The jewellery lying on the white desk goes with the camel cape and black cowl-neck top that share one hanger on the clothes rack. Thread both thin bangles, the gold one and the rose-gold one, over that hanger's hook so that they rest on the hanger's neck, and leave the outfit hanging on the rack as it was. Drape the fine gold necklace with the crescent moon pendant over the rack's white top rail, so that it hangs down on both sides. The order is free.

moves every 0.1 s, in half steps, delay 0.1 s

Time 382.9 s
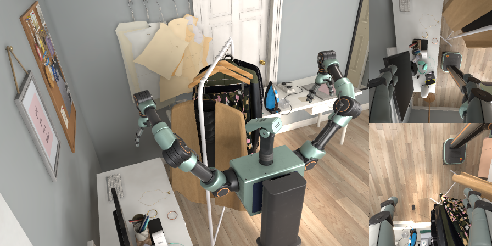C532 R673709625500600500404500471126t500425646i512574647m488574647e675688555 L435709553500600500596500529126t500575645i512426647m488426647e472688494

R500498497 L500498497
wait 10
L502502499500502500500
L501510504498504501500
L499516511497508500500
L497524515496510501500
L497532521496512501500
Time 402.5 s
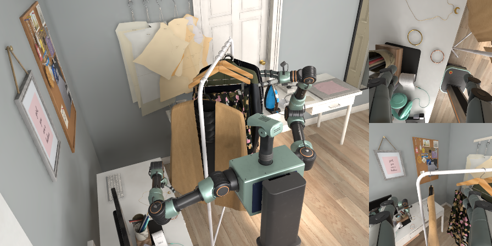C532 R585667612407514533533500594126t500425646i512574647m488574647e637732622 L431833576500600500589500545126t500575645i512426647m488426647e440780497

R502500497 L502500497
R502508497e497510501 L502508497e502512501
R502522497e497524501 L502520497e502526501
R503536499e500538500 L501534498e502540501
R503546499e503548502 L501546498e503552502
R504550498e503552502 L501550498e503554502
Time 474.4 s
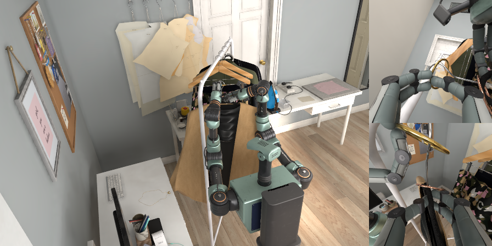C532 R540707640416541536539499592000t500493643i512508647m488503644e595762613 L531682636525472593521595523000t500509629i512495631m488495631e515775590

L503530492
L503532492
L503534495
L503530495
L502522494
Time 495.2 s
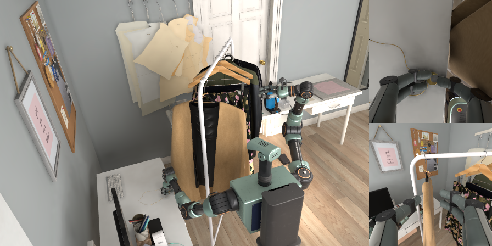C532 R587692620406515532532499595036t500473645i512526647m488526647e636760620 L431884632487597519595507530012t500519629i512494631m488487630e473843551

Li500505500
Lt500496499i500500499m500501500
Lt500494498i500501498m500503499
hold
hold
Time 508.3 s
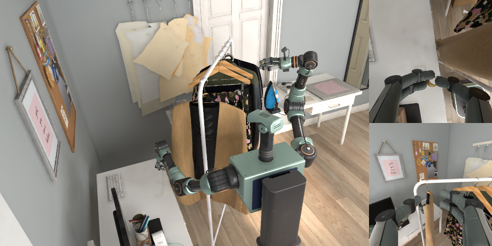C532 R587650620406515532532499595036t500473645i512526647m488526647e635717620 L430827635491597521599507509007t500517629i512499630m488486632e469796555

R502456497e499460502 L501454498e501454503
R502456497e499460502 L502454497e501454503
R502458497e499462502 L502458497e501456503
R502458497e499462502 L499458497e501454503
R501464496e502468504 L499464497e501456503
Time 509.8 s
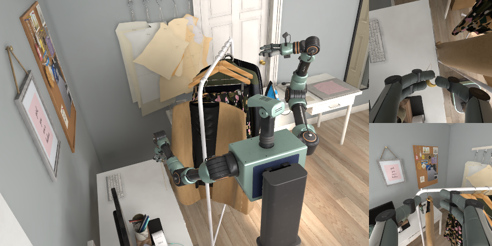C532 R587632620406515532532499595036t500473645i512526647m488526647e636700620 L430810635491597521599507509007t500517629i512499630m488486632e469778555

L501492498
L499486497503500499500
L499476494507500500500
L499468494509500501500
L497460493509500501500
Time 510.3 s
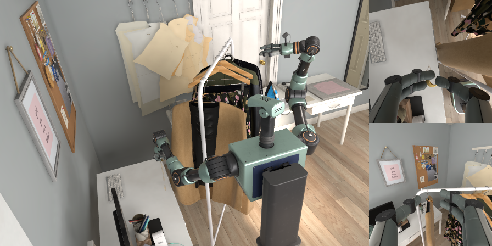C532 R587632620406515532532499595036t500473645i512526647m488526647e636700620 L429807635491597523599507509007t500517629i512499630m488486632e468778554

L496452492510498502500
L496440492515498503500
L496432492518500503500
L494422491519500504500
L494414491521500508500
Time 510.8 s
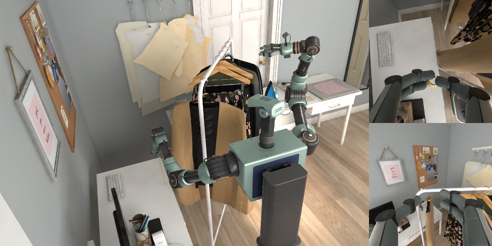C532 R587632620406515532532499595036t500473645i512526647m488526647e636700620 L428794634489593534599508511007t500517629i512499630m488486632e463777549

L494404491523500509500
L495402489525502510500
L495402489524504512500
L497398491524506514500
L497396491523506516500
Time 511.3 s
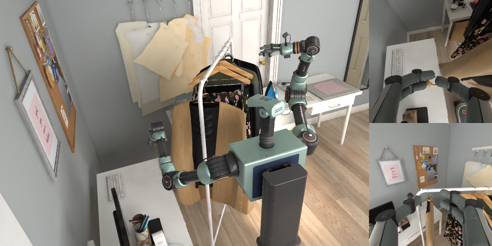C532 R587632620406515532532499595036t500473645i512526647m488526647e636700620 L426770632482583553598514512007t500517629i512499630m488486632e455772543

L498396489525506517500
L500394490525508520500
L500394490524508522500
L501392491526508523500
L501390491525510524500
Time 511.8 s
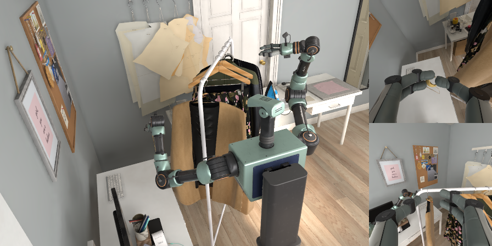C532 R587632620406515532532499595036t500473645i512526647m488526647e636700620 L425742631473566570595528510007t500517629i512499630m488486632e448764538

L504392491523510523500
L506394492523508523500
L510390492523508526500
L512394494521508526500
L513394492521508526500
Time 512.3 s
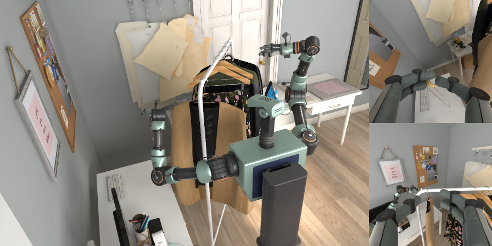C532 R587632620406515532532499595036t500473645i512526647m488526647e636700620 L426713629467542584588546511007t500517629i512499630m488486632e444756538

L516392491519508528500
L517392493519508528500
L521392495519508528500
L523392494517508529500
L523392494517508529500
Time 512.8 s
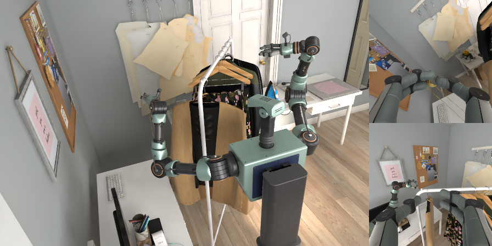C532 R587632620406515532532499595036t500473645i512526647m488526647e636700620 L429685628466519592575564514007t500517629i512499630m488486632e445748546

L526396494517508529500
L531398494517508529500
L535398495515508527500
L538398497515508525500
L543402498515510525500
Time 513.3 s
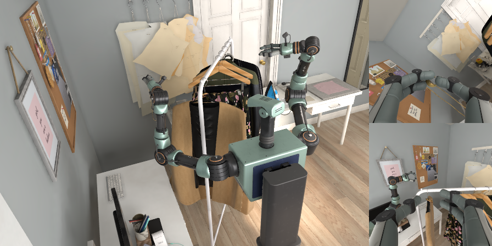C532 R587632620406515532532499595036t500473645i512526647m488526647e636700620 L436657628472498596558579519007t500517629i512499630m488486632e451737559

L547400499513510526500
L550404498512510525500
L554404499510510524500
L558408501510510524500
L558412504508512523500
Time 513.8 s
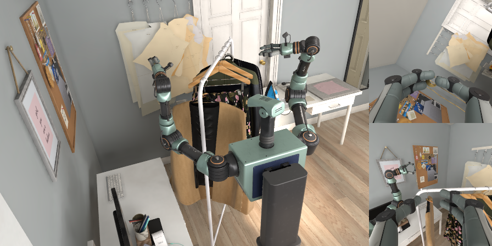C532 R587632620406515532532499595036t500473645i512526647m488526647e636700620 L450629628484482597539589523007t500517629i512499630m488486632e463717571

L559420507508512520500
L559424507508512520500
L560430508509512518500
L561434511507512517500
L563440514506512516500
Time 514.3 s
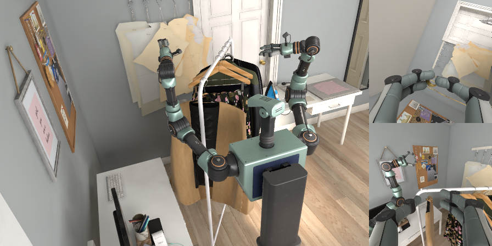C532 R587632620406515532532499595036t500473645i512526647m488526647e636700620 L464611631497474597526593526007t500517629i512499630m488486632e471705574

L565442516505512513500
L565450516505512511500
L566456514505512511500
L564462513505512511500
L559468509503512509500
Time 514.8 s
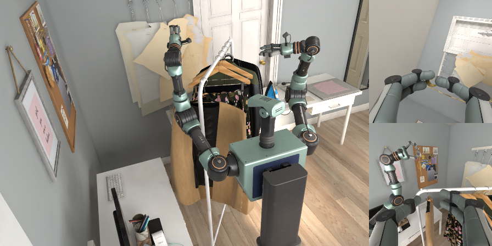C532 R587632620406515532532499595036t500473645i512526647m488526647e636700620 L481597636511471595518595527007t500517629i512499630m488486632e482693575

L555472504503510507500
L554476499503510507500
L552480495504510508500
L551482494503510507500
L543488491501508506500
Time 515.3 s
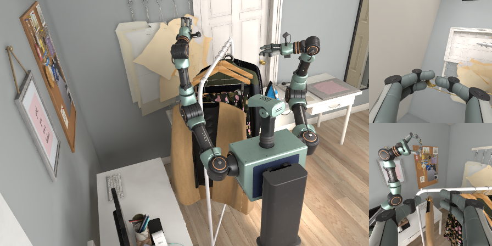C532 R587632620406515532532499595036t500473645i512526647m488526647e636700620 L497590638523469592513595528007t500517629i512499630m488486632e489687575

L538492487501508506500
L532494486502506504500
L526496487502504504500
L521498488501504503500
L517498490
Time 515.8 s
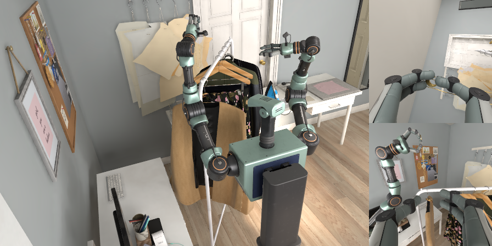C532 R587632620406515532532499595036t500473645i512526647m488526647e636700620 L507588636529469591510595529007t500517629i512499630m488486632e493685575

L511496491502502501500
L507498493502502501500
hold
L501498496
hold
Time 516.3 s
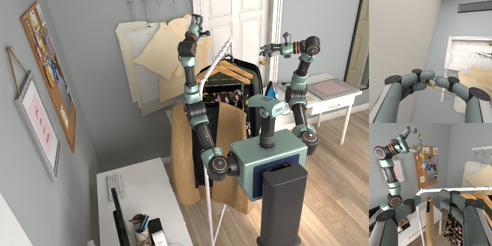C532 R587632620406515532532499595036t500473645i512526647m488526647e636700620 L510588635532469590510595529007t500517629i512499630m488486632e494685575

hold
hold
hold
L499498494
hold
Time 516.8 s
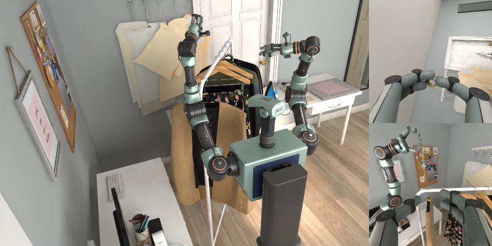C532 R587632620406515532532499595036t500473645i512526647m488526647e636700620 L510588635532469590510595529007t500517629i512499630m488486632e494685575

hold
hold
hold
hold
hold
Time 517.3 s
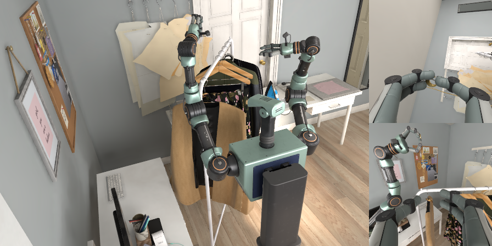C532 R587632620406515532532499595036t500473645i512526647m488526647e636700620 L509588634532469590510595529007t500517629i512499630m488486632e494685575

L499502494500502500500
L499504494500504500500
L498506496500506500500
L501506496499508502500
L501510496499512502500
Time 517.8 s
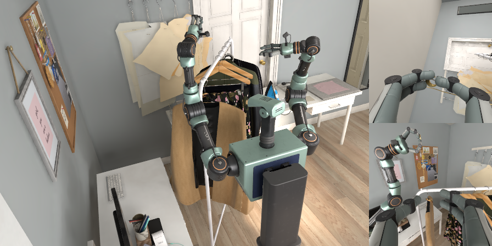C532 R587632620406515532532499595036t500473645i512526647m488526647e636700620 L509589634534469589511595529007t500517629i512499630m488486632e493686575

L501514496497514501500
L499516494497518501500
L499520494499520502500
L499522494498524503500
L499524494496524502500
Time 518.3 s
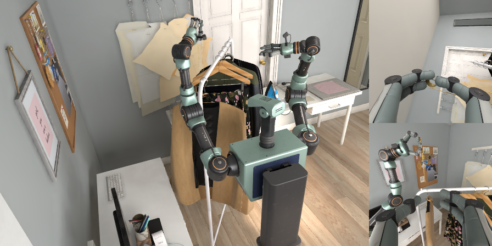C532 R587632620406515532532499595036t500473645i512526647m488526647e636700620 L510593634546472584513596525007t500517629i512499630m488486632e489688576

L501522496496524502500
L501522496499522502500
L502518494499518502500
L503516495499516502500
L503512495497514501500
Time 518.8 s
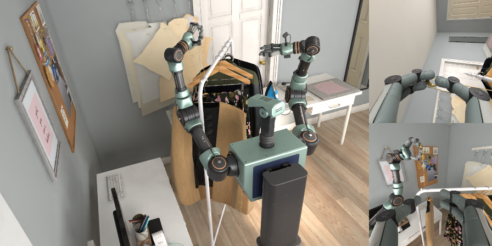C532 R587632620406515532532499595036t500473645i512526647m488526647e636700620 L510600633562474574516597520007t500517629i512499630m488486632e484692576

L501508496497510501500
L501504496499508502500
L501502496
L501502496
hold
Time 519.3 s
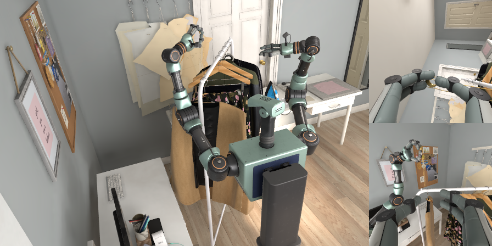C532 R587632620406515532532499595036t500473645i512526647m488526647e636700620 L511602633569476568517597517007t500517629i512499630m488486632e483692575

hold
hold
hold
hold
hold
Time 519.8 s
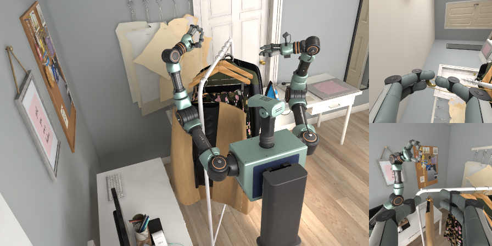C532 R587632620406515532532499595036t500473645i512526647m488526647e636700620 L511602633569476568517597517007t500517629i512499630m488486632e483693575

hold
hold
hold
hold
hold
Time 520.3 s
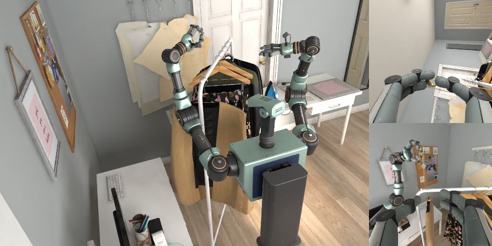C532 R587632620406515532532499595036t500473645i512526647m488526647e636700620 L511602633569476568517597517007t500517629i512499630m488486632e483693575

hold
hold
hold
hold
hold
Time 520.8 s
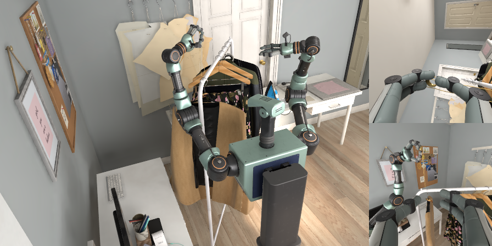C532 R587632620406515532532499595036t500473645i512526647m488526647e636700620 L511602633569476568517597517007t500517629i512499630m488486632e483693575

hold
hold
hold
hold
hold
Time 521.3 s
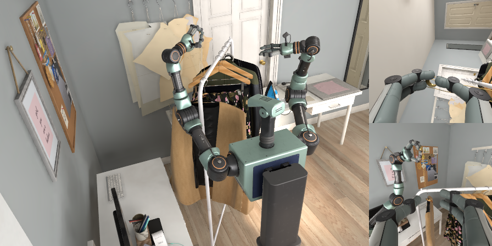C532 R587632620406515532532499595036t500473645i512526647m488526647e636700620 L511602633569476568517597517007t500517629i512499630m488486632e483693575

hold
hold
hold
hold
L499500497
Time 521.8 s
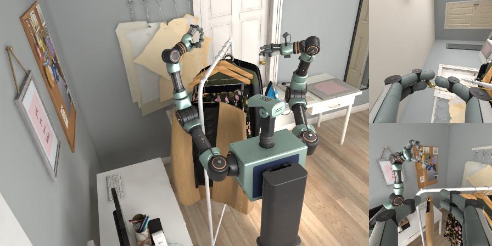C532 R587632620406515532532499595036t500473645i512526647m488526647e636700620 L511602633569476568517597517007t500517629i512499630m488486632e483693575

hold
L498502499
L498504499
L498506499
L499508497
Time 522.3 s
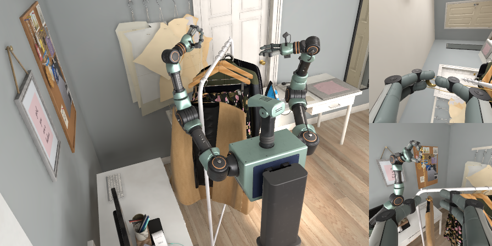C532 R587632620406515532532499595036t500473645i512526647m488526647e636700620 L510603634569476568517597517007t500517629i512499630m488486632e483693576

L499510497
L499512497
L501512496
L501512496
L501512496
